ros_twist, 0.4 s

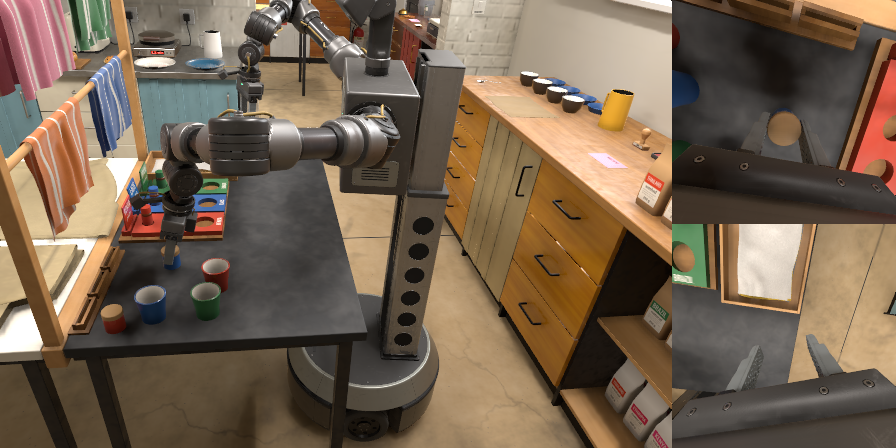R 442 -261 167, 10 1 -99, 49 -87 4, 61. L 525 369 50, 24 3 -97, 12 -99 0, 40. Base. Camera 171 1295 722, -3 -85 -52, -100 0 5

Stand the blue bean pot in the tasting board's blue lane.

right_twist: {linear: {x: 0.000, y: 0.000, z: 0.000}, angular: {x: 0.00, y: 0.00, z: 0.00}}
right_gripper: {position: 0.061}
left_twist: {linear: {x: 0.023, y: -0.103, z: 0.072}, angular: {x: 0.00, y: 0.00, z: 0.00}}
left_gripper: {position: 0.036}
cmd_vel: {linear: {x: 0.000, y: 0.000}, angular: {z: 0.000}}
